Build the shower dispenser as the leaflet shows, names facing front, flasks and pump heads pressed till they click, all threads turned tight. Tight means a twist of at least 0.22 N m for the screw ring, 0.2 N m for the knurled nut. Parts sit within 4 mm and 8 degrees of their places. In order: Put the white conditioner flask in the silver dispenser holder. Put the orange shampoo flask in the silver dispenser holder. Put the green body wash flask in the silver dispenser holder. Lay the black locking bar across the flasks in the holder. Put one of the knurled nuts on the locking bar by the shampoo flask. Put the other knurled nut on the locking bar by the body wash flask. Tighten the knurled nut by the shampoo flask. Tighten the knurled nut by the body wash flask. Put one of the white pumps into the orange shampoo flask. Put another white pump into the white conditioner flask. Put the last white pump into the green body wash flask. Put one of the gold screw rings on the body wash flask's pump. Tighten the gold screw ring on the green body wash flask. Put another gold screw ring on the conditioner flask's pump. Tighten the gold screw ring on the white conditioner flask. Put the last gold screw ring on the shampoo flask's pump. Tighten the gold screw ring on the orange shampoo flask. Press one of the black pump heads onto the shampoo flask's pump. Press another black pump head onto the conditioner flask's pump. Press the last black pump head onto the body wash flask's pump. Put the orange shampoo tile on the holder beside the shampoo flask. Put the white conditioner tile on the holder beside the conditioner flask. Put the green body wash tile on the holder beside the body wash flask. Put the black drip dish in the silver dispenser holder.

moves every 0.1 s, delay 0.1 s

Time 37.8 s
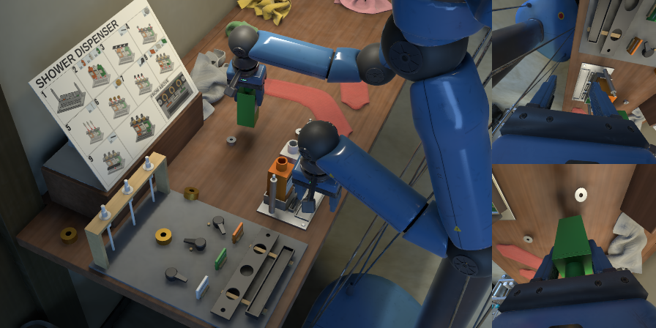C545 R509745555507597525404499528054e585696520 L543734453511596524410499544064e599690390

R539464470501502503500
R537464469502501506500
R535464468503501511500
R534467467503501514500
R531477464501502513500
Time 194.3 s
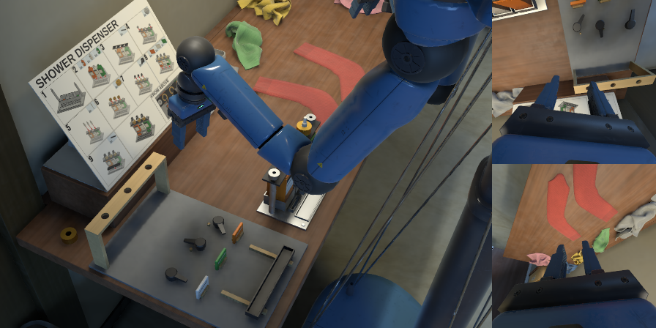C545 R579702593483590539408500460032e613701514 L469719483490599507441500419055e535693437

L466493489506456492500
L467494488506456491500
L467494488505456490500
L467494488504456489500
L468493488503456488500
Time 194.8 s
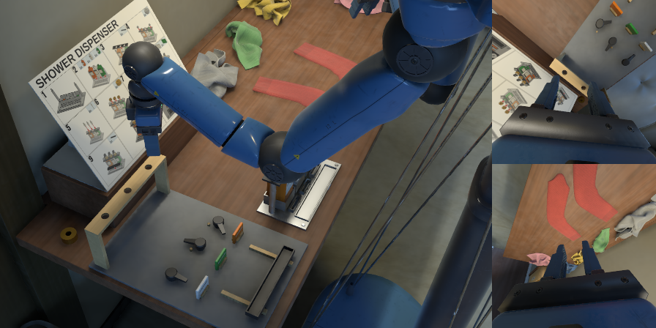C545 R578702593483590539408500460032e613701514 L450716476500599513523512404055e518685438

L468493488500457486500
L468493488499458485500
L467494488500457489500
L466494488500457494500
L464493488501456497500
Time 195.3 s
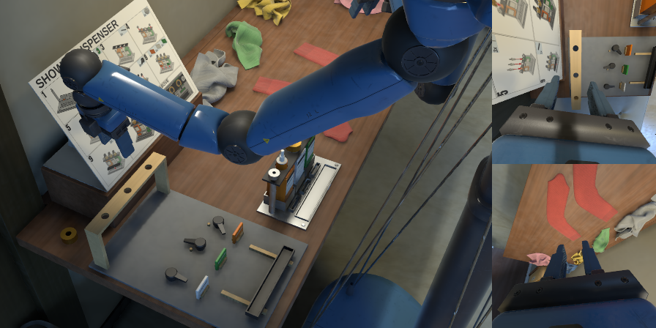C545 R578702593483590539408500460032e613701514 L431713469510598519588500453055e501672436

L464493488502456499500
L464494488502456500500
L463494488502456501500
L464494488502458501500
L466494488501460501500
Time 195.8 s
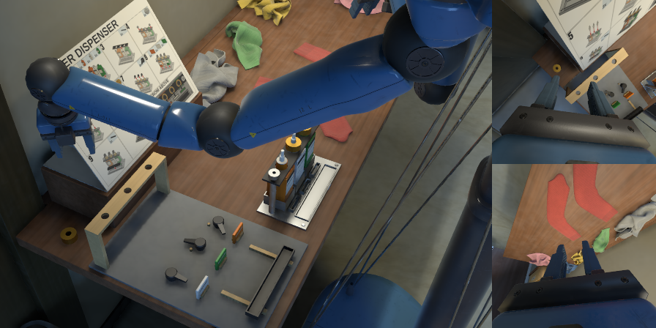C545 R578702593483590539408500460032e613701514 L411709462492597524594499534055e493664432

L472495490501466501500
L478496492501474502500
L485497494500481502500
L490497496500487501500
hold
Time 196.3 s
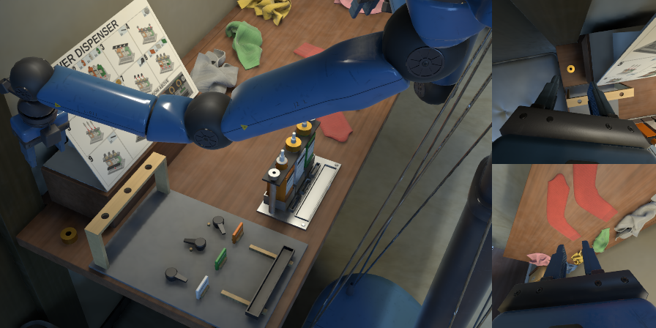C545 R578702593483590539408500460032e613701514 L400707458480596519568500573055e490659432

L499500499
L500500499500500500500
hold
hold
R500502500 L500502500
R500507500e500507501 L500506500e500507501
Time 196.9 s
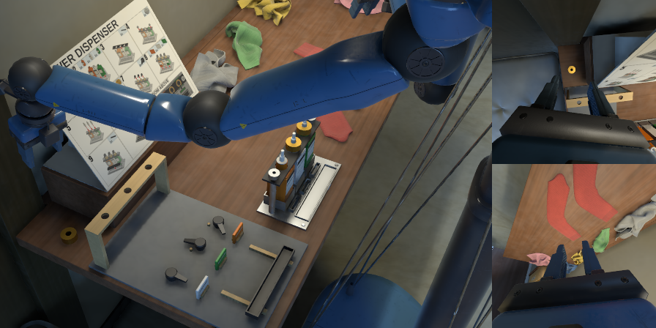C545 R578702593483590539408500460032e613701514 L399708458480596519567500574055e489659431

R501512500e499513502 L500511500e500514501
R500516500e499518502 L500516501e500518500
R500519500e500520500 L500520501e500520500
R500523500e501521498 L500524500e501522500
R500525500e501521497 L500525499e501522500
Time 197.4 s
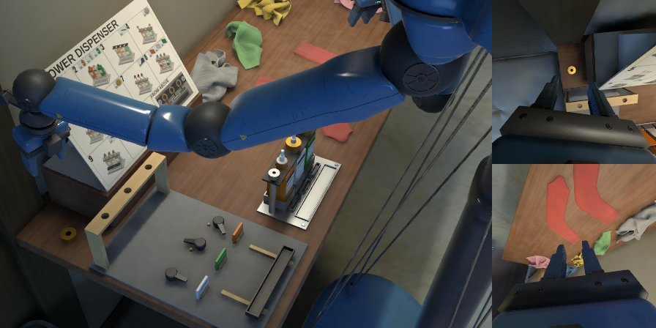C545 R579711593483590539408500460032e613711514 L399717458480596519567500574055e489669431

R500524499e501521498 L500524499e501521500
R501521499e500521499 L501521500e500521500
R501520500e500520500 L501519500e500521500
R500520500e500520500 L500520500e500520500
R500521500e500520500 L500521500e500520500
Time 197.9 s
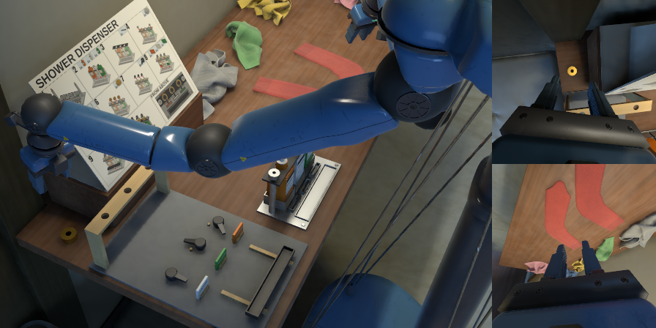C545 R579724593483590539408500460032e613722513 L400729458480596519567500574055e490681431

R500520500e500520501 L500519500e500520500
R500520500e500520501 L500520500e500520500
R500519500e500520501 L500519500e500520500
R500520500e500520500 L500519500e500521500
R500520500e500520500 L500520500e500521500
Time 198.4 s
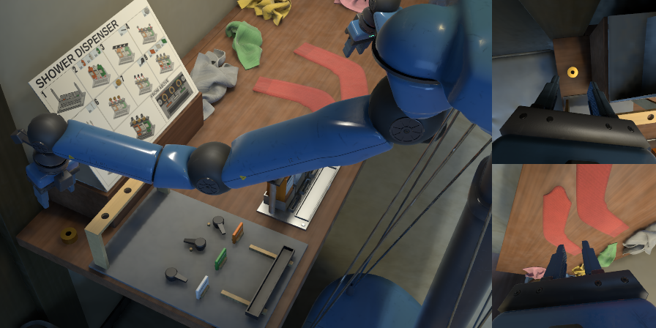C545 R578736593483590539408500460032e613734513 L399741458480596519567500574055e489692431

R501519500e500520501 L500519500e500521500
R501520500e500520500 L500521500e500521500
R500521500e500520500 L500521500e500521500
R500520499e500520501 L501519500e500521500
R500519499e500520501 L501518500e500521500
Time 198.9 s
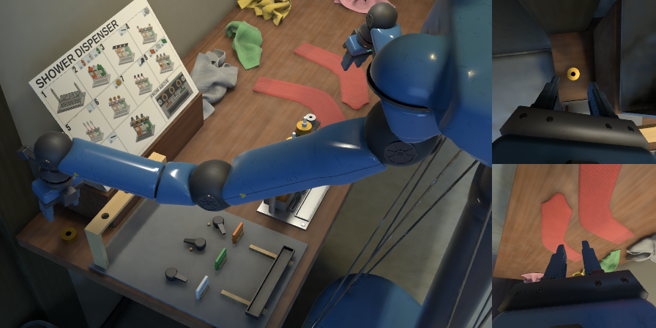C545 R579747593483590539408500460032e613745513 L399752458480596519567500574055e489704431

R500520500e500520501 L500520500e500521500
R500520500e500521501 L500520500e500521500
R500520500e499521501 L500520500e500521500
R500518500e499521502 L500518500e500521500
R500514500e498520505 L500514500e500520500
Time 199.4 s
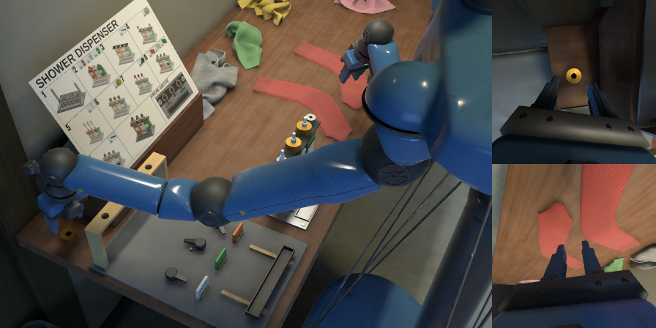C545 R578758593483590539408500460032e613757514 L400764458480596519567500574055e489715431

R501510500e498514504 L500509500e500513500
L500505499
R500501500
hold
hold
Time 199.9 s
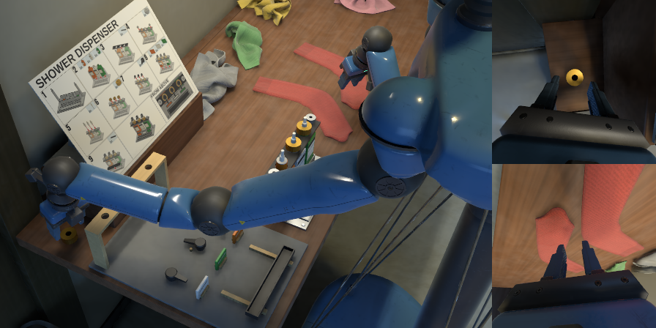C545 R578762593483590539408500460032e613761514 L399767458480596519567500574055e489719431

hold
L499509502
L499517504
L498520504
L497519503
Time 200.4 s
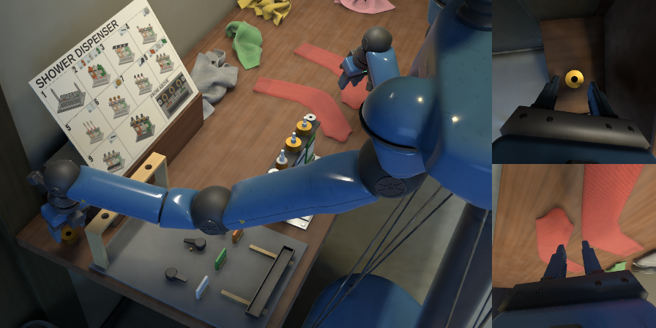C545 R578762593483590539408500460032e613761514 L399772459480596519567500574055e489718432

L497514503
L499510502
L499505501
hold
hold
